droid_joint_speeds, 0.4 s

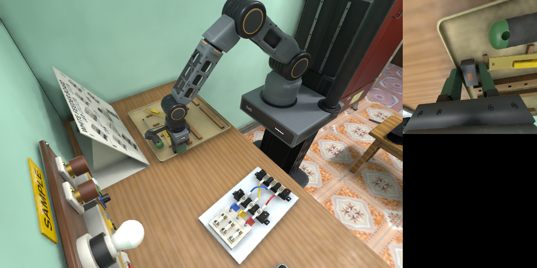R joints 8 44 98 0 38 -3, 533 -67 829, -1 1 -100, -9 -100 0, 36. Torso joints 498. Base. Camera 796 447 1484, -41 -56 -72, -81 58 0

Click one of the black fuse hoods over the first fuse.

[0.00, 0.00, 0.00, 0.00, 0.00, 0.00, 1.00, 0.000, 0.000, 0.000, 0.000]
